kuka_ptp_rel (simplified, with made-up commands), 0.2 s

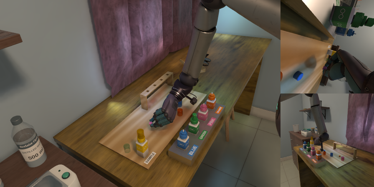R joints 9 72 -3 92 -95 -63 -57, 558 98 53, 70 47 -53, -61 78 -12, 2, tips 15 34 125, 16 58 126, 6 44 66, -10 41 59, -22 40 54. Torso joints 762. Base. Camera 157 647 635, 54 -65 -54, -81 -59 -9

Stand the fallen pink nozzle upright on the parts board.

PTP_REL {A1 0.07, A2 0.55, A3 0.05, A4 -0.61, A5 -0.20, A6 -0.24, A7 -0.25}
GRIP(0.0)
